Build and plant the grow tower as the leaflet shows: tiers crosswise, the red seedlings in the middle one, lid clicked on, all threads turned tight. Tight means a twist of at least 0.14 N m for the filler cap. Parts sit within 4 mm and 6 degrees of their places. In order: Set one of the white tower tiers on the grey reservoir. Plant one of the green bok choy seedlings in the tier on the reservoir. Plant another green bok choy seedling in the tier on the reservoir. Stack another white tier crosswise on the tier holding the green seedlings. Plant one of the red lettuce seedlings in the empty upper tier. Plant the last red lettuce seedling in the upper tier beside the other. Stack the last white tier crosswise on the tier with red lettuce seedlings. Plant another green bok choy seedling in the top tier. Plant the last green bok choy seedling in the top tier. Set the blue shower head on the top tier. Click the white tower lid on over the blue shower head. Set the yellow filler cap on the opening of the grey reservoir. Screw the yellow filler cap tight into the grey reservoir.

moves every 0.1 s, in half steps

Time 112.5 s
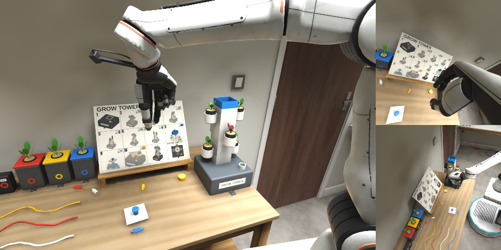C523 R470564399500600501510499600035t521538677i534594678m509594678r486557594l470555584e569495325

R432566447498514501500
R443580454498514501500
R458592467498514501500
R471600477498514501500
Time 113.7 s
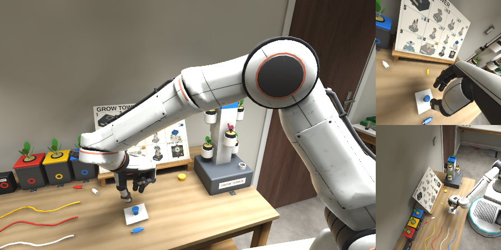C523 R456629389500600500536500593035t521538677i534594678m509594678r486557594l470555584e536511331

R502560501
R502548501
R502522499
R502506499
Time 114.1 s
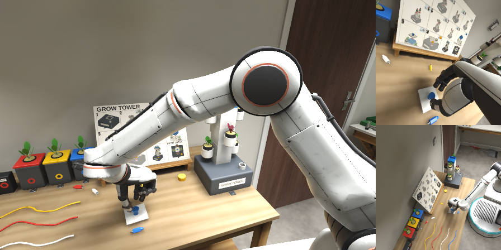C523 R456638389500600500537500593035t521538677i534594678m509594678r486557594l470555584e531515332

hold
hold
hold
R502520499501500498500
R502540499
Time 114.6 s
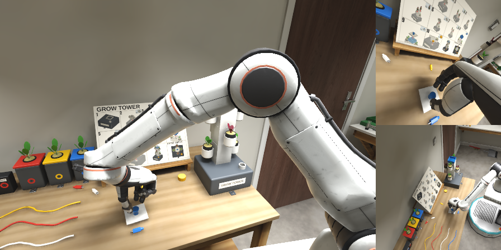C523 R456641389501600500537500593035t521538677i534594678m509594678r486557594l470555584e531516333

R501546498501500498500
R502534499
R502518499
hold
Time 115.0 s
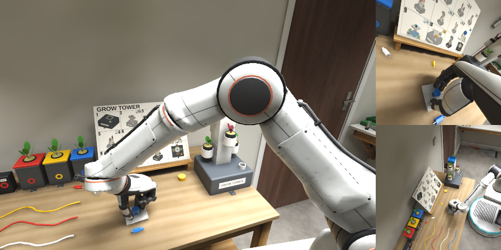C523 R456647389501600500537499593035t521538677i534594678m509594678r486557594l470555584e527519333

hold
hold
Rt500503500i500496500m500497500
Rt500509500i500491500m500492500
Rt500512500i500487500m500488500
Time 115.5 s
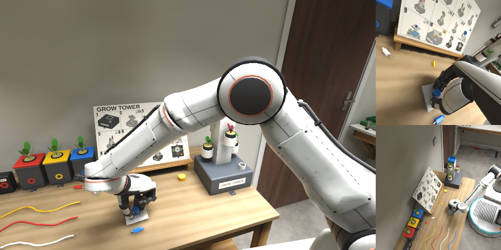C523 R456647389501600500537499593023t522544677i534588679m509589678r486557594l470555584e527519333

Rt500511500i500493500m500488500
Rt500501500i500496500m500495500
Rt500503499i499496499m500499499
Rt501509497i499493498m500498498r500501497l500501497
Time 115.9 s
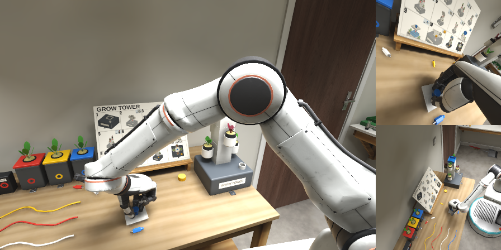C523 R456647389501600500537499593015t521547677i534583679m509583678r486557594l470555584e527519333

Rt501516495i499492497m500495497r500500496l501500496
R502494499r500500496l501501496
R502476499t502516495i498491497m499493497r500500496l501501496
R502452501r500500496l501501496
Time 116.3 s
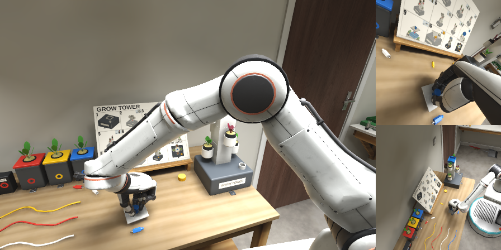C523 R456644389501600500536499593012t521549676i534582678m509583678r486557588l470557579e528518333

R504426501t502515496r500501496l500501497
R510408501i498490497r500501496l500501497
R520398504
R531396507r499501496l500501497
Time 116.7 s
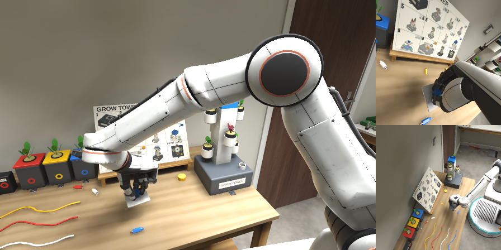C523 R459624390501600500536499593012t521549676i534582679m508582678r486558583l470558575e537510331

R545398509500502500500
R555402512
R564408515r500502498l500501499
R573414515501502498500
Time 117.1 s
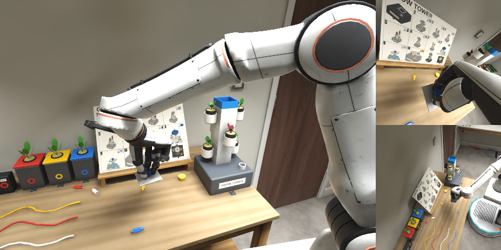C523 R471604392500600500537500593012t521549676i534582679m508582678r486560580l469559573e552501328

R578420517
R582422520501502498500
R584422520499504498500
R583424522
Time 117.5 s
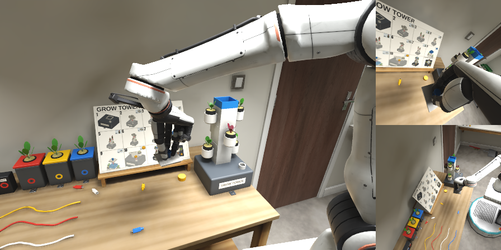C523 R488587396500600500539500592012t521549676i534582679m508582678r486560580l469559572e569495324

R580426525501502498500
R578424531
R578422539501502498500
R572426546501504498500
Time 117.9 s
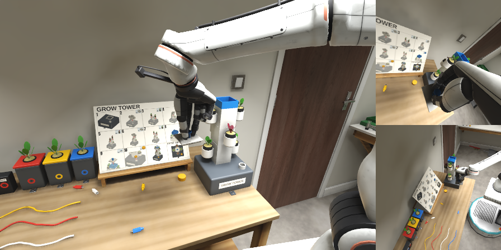C523 R504571403500600500540500592012t521549676i534582679m508582678r486560580l469559572e583493319

R568426553
R566428559501502498500
R562428566501502498500
R558430573
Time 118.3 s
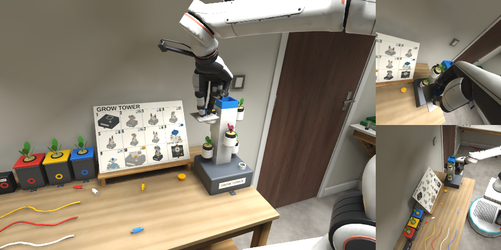C523 R517555416500600499541501591012t521549676i534582679m508582678r486560580l469559572e587493317

R553434574502504499500
R552434573t503515496r499501499
R552434573
R551436575
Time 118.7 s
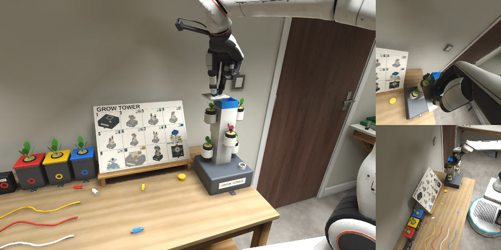C523 R528541432500600499542501591012t521549677i534582679m508582678r485561579l469559572e584493320

R554436578502502501500
R554446578
R556474579502502499500
R552506573502502499500
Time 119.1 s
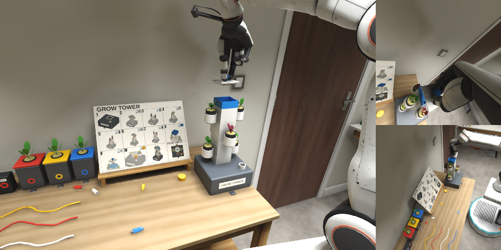C523 R540533450500600499543501590012t521549677i534582679m508582678r485561579l469560572e580494330

R534542547
R517562522
R503562503
R501548498
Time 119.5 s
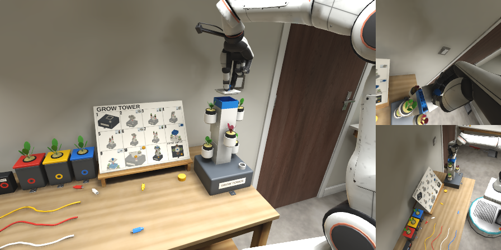C523 R543545455500600499544501590012t521549677i534582679m508582678r485561579l469560572e580494332

R501526496
R501508496
hold
hold
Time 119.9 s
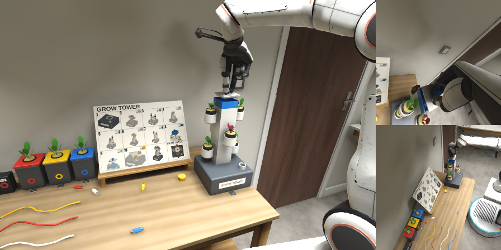C523 R543547455500600500544500590012t521549677i534582679m508582678r485561579l469560572e580494331

R501500498501502502500
R503502497504504509500
R504504493504506516500
R504504493504506514500t504515495i497489496m500495498
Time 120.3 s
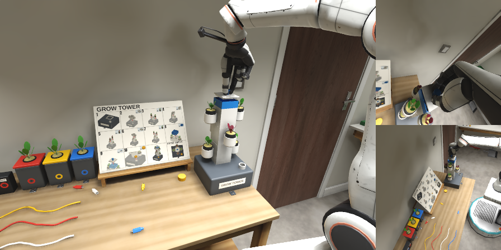C523 R543548454493600502546502589012t521549677i534582679m508582678r485561579l469560572e582494329

R503506497502502507500
R502510501
R502510499
R501510498
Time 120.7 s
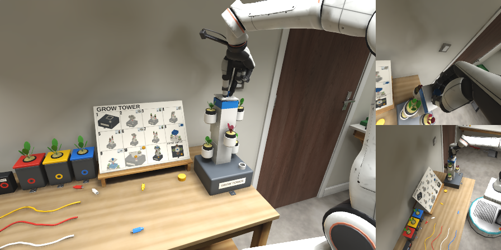C523 R543551454491600502547502588012t522549676i534583678m508582677r485561579l469560572e582494328

R501510498
R502510499
R502510499
R501514498
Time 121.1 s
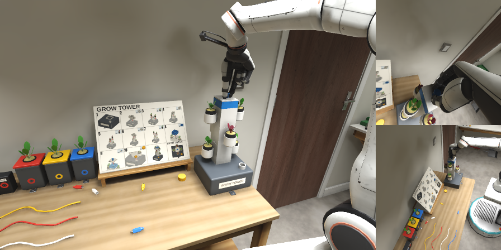C523 R543552454491600503547501588012t522549676i533582678m508581677r485561579l469560572e582494327

R501518498
R501522498t502515496
R501526498
R501530498t501515495i499491497m500495498
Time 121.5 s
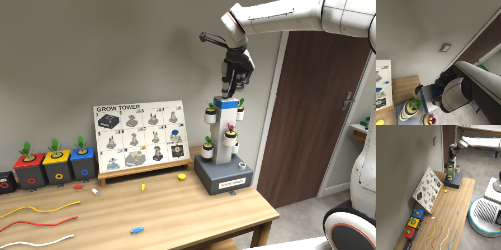C523 R543552454491600504546501589012t522548676i533582678m508581676r485561579l469560572e582493327

R502534499
R502500501500500500500
R500500500498500499500
hold
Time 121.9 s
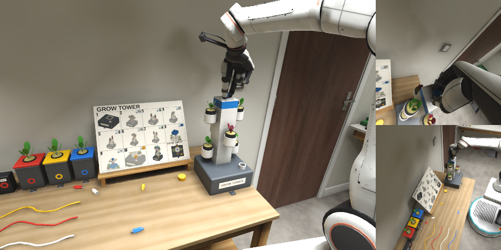C523 R543552454492600503546501589012t522548676i534581678m508581676r485561579l469560572e582494327

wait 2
R502500499
Rt501514497i498492498m500496499r500501500
R503500497t500506498i499497499m500498499
R503500497498502501500t500499500i500501500m500501500r500500499
Rr500499500
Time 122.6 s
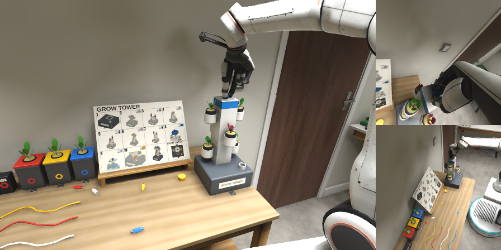C523 R543552454492600503547501588013t522547676i534582678m508581676r485561579l469560572e582494327

Rt500499500i500502500m500502500
Rt500498500i500503500m500503500
Rt500496500i500505500m500504500
Rt500493500i500512500m500511501r500498506l501497503
Rt500493500i500513500m501513502r500498505l500498504
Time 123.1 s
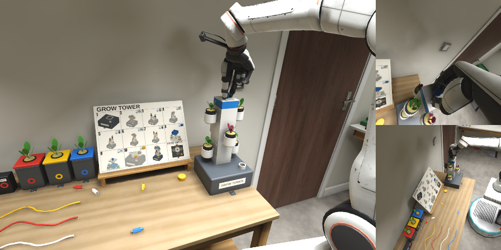C523 R543552454491600502547502588023t521542676i534588678m508586676r486559581l469558573e582494328

Rt500495500i499511500m501512502r500498510l501498508
Rt500499500i499503500m501509502l501499506
R502486499t500501500i500498500m501507502r500500506l501500503
R502466499i500496500r500500503l500500502
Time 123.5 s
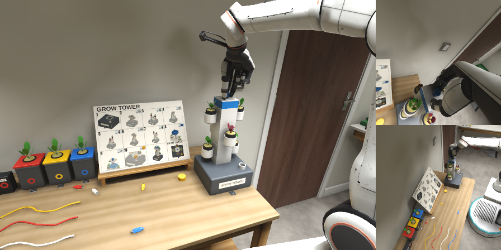C523 R543551454492600502547502588037t521538676i533596678m509598678r486557591l469556581e582494328

R502448499m500499501r500500502l500500502
R502444499m499495500l500500502
R502460499r500500501l501500502
hold
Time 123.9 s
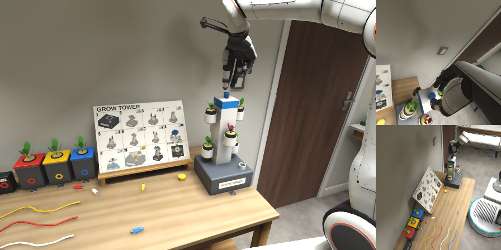C523 R543541454491600502547502588034t521539676i533594678m509595678r486557593l469556583e582494329

Rl501499501
hold
Rm500499500
Rt500497501i500504502m500497498
Rt500484503i498520504m499483486
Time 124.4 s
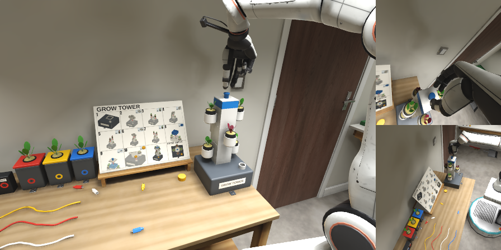C523 R543541454491600502547502588036t521537677i533597679m509591676r486557594l470555584e582494329

Rt500465503i496536503m499470462
Rt500458499i491543497m500473443
Rt500465496i490532494m501491452
Rt500479495m501499472
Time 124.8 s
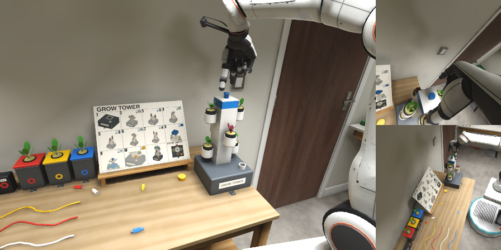C523 R543541454491600502547502588093t521490677i523646677m508563613r486557594l470555584e582494329

Rt500491498m501500489
Rm500499495
Rm500500498
R502496499t500506501i500499500
R502476499t500512502i500494502
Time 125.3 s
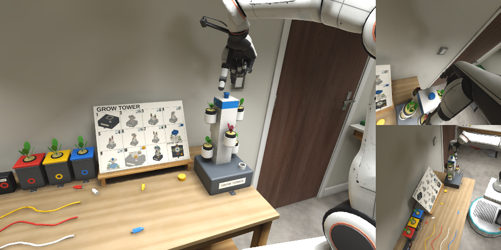C523 R543541454491600502547502588097t521486676i522648676m509562606r486557594l470555584e582494329

R502448499t500515501i500489502
R495422496501506502500t500512500i500485501
R485410494501514502500t500510500i500488500
R462430487503524503500t500511500i500491500
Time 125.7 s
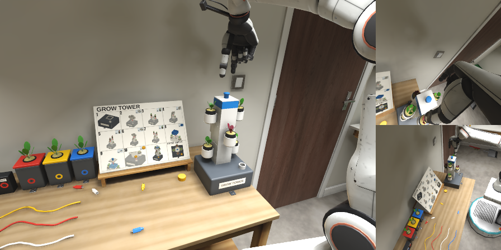C523 R541526454490599504552502586072t521504677i522631678m509562606r486557594l470555584e579495333

R437470482505532506500t500513500i500489500
R425510478504536507500t500511500i500489500
R429534479505536506500t500509500i500490500
R437546482505536506500t500509500i500489500
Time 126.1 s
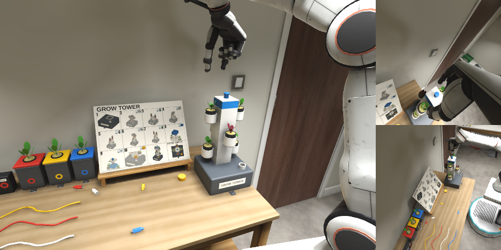C523 R527525450488599511572501570051t521518677i522618678m509562606r486557594l470555584e572497338

R443550481505536506500t500509500i500489500
R447552482505536506500t500509500i500488500
R447552482505536504500t500503499i500495499m500500499r500500499
R451554484505536504500t500498500r500500499
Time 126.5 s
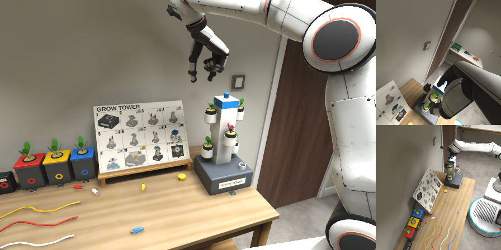C523 R515536447489598519588501548034t521528677i522604678m509562605r486557594l470555584e564500342

R454556485505536504500t500502500i499498500r500501500
R460560486505536504500t501510499i501490499m500500499r500500499l500500499
R462562487506536502500t500501500i500501500m500500501r499500500l500501500
R466568488506536502500t500503500i500497500m500500501r500500501l500500501
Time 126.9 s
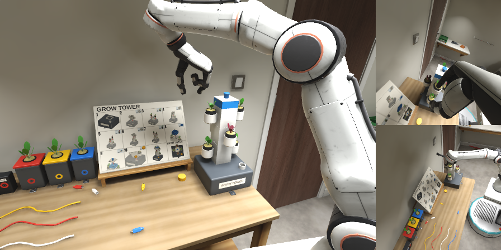C523 R505549445493596527598501522027t522533676i522600677m509562605r486557593l470556584e554505347

R468574489506536502500t499498501i499502501r500500501
R474578490506534502500
R478584491506534500500t500499500
R486592492506532500500
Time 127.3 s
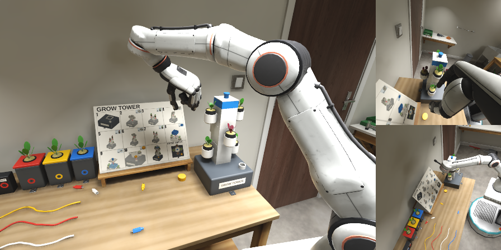C523 R499566443501594533600500495030t521531677i522602678m509562605r486557594l470555585e544513353

R492602493504526499500
R499604498502516501500
R501606498
R503606497
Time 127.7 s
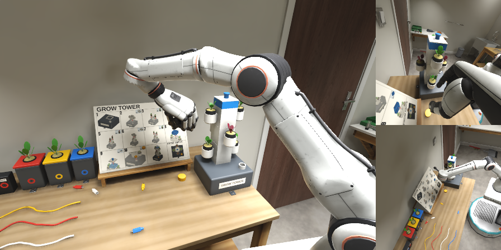C523 R498589443507593535598500481030t521531677i522602678m509562605r486557594l470555585e539519356

R501604496
R501606496
R501606498
R501602498
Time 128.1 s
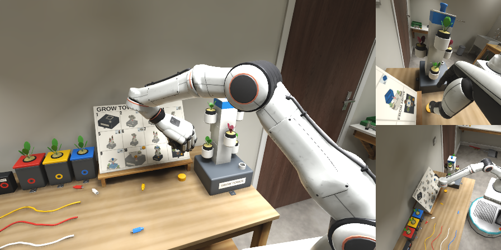C523 R498613443507593535598500481030t521531677i522602678m509562605r486557594l470555585e536523359

R501598498
R501592496
R501576498
R503560497
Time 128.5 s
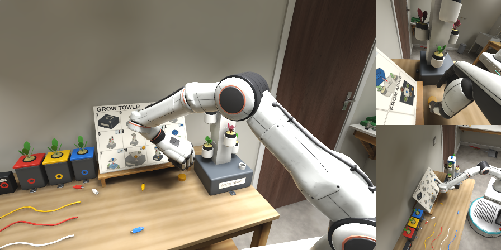C523 R497633443507593535598500481030t521531677i522602678m509562605r486557594l470555585e532530362

R503550497
R502530499
hold
hold
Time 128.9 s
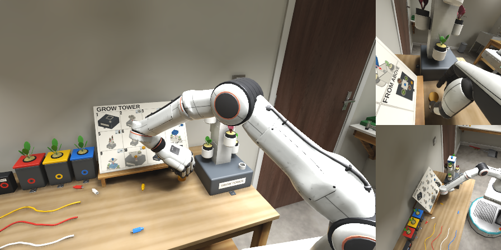C523 R497641442506594535598500482030t521531677i522602678m509562605r486557594l470555585e530533363

hold
hold
hold
R502496501
hold
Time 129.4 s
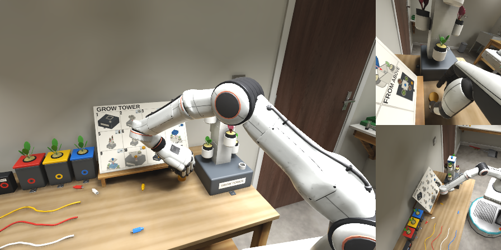C523 R497640443506594535598501482030t521531677i522602678m509562605r486557594l470555585e531533363

hold
R502520499
R504542499501498498500
R504548499
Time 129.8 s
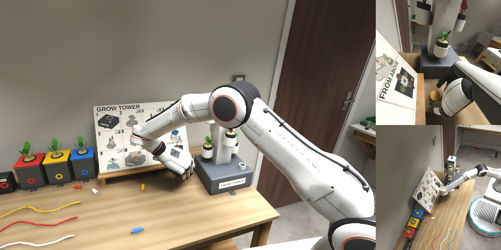C523 R498646443507594535598499483030t521531677i522602678m509562605r486557594l470555585e529535364

R502532499
R502516499
hold
hold
Rt500503500i500496500
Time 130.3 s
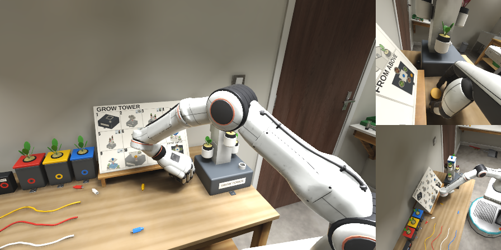C523 R498650443506593535599500483030t521531677i522602678m509562605r486557594l470555585e528537365

Rt500509500i500490500
Rt500512500i500488500
Rt500504499i500496499r500500499l501500499
R501498498t501507498i501493497m500500497r500501496l501501497
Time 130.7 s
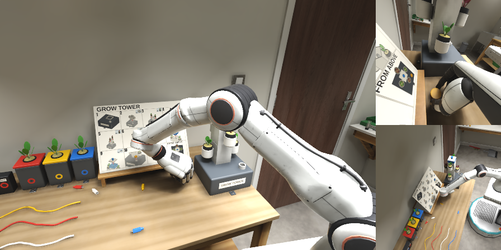C523 R498650443506594535599500483018t521538677i522594679m509562605r486557594l470555585e528537365

Rt501511497i502488496m500499495r500500496l501501496
R502494499t501512497m500500495r500500496l501501496
R502476499m500500495r500500496l501501496
R503454497i501489498m500500495r500500496
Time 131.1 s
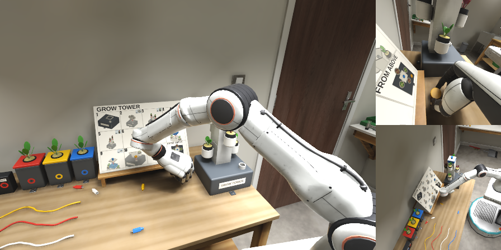C523 R498648443506594535599500483016t522539676i522593677m509562599r486557588l470557580e529536365

R506428495502498501500m500500496r500501496l500501497
R511412491502494501500m500500496r500501496l500500497
R526408476500486500500m500500496r500501496l500501497
R542412462500480500500m500500496r500501496l500501497
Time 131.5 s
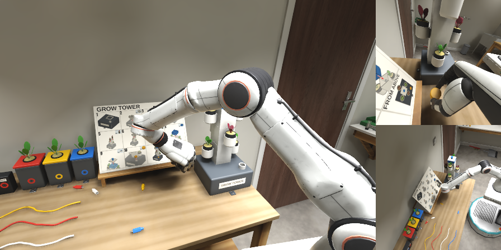C523 R500631441504593536599501489016t522540676i522593678m509562593r486558583l470558575e535524359

R561426447501478498500m500501497l500501497
R573446436501476498500m500501497r499502498l500501498
R579468429499474498500
R584482425499472498500m500502499r499502499
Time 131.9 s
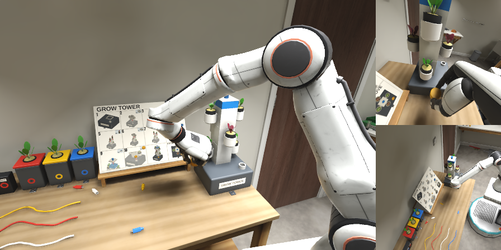C523 R514619428496593536600501508017t522540676i522593678m509563589r486560580l469559573e552505344

R584490425501472498500
R586492425501472498500
R589492432499472498500
R593492446499472498500
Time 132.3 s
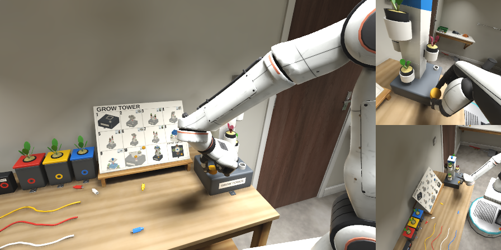C523 R532617412488593535595501530018t522540676i522593678m509564589r485561580l469559572e573495327

R604490472499472498500
R606488502498472499500
R590488541498472499500
R576488574501474498500
